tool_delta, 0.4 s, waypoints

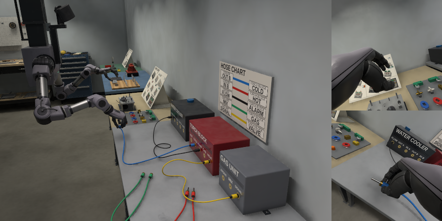R -318 647 1632, -4 99 17, 94 -2 35, 11, tips 14 34 124, 22 59 125, 5 60 125, -11 40 62, -27 38 56. L -452 466 2280, 65 73 -20, -75 58 -30, 41, tips 15 -19 124, 23 -75 125, 5 -74 125, -13 -75 122, -34 -75 109. Base. Camera 726, -1 32 95, 100 3 0

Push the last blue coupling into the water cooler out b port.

R504501478500500500489t502517494i499491497m500494497r500501495l500501497 L500500500500500500501t501500500i500501500m500500500r500500500l500500500 B500500500
